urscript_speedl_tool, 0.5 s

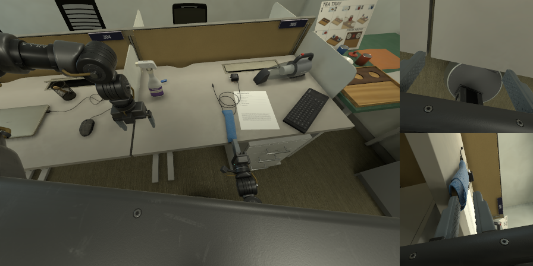R 171 624 325, -10 1 99, 0 -100 1, 20. L -260 505 344, 0 100 0, 99 0 14, 110. Base. Camera 645, 0 85 52, 100 0 0

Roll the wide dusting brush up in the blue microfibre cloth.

speedl(in_tool([-0.002, 0.002, -0.003, 0.00, 0.00, 0.00]), a=5) # right
rq_move(201) # right
speedl(in_tool([0.000, 0.000, 0.000, 0.00, 0.00, 0.00]), a=5) # left
rq_move(0) # left
set_base([0.000, 0.000, 0.000])
